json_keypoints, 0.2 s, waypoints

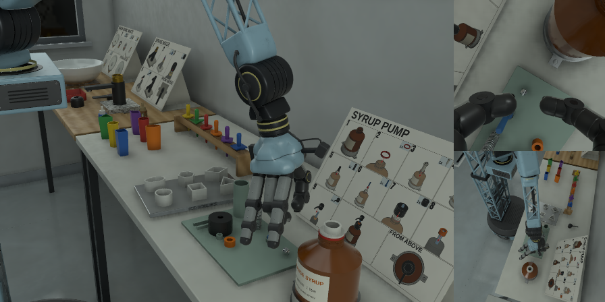R 529 -543 118, 18 -16 -97, -86 -50 -7, 26, tips 0 -27 158, 30 125 156, 0 22 160, -30 124 157. Camera 40 -1246 576, 41 84 -36, 90 -44 0
{"arm": {"points": [507.5, -523.3, 234.0, 548.4, -531.3, 119.2, 508.7, -554.2, 115.8], "thumb": [0.0, -27.0, 157.9], "index": [30.3, 125.1, 156.3], "middle": [0.0, 22.2, 159.5], "ring": [-30.3, 124.2, 157.5]}}

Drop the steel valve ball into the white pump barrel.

{"arm": {"points": [513.3, -522.1, 226.1, 549.8, -524.9, 109.5, 510.2, -548.5, 106.8], "thumb": [0.0, -25.8, 158.3], "index": [30.3, 124.9, 157.6], "middle": [0.0, 24.0, 160.4], "ring": [-30.3, 125.1, 157.3]}}
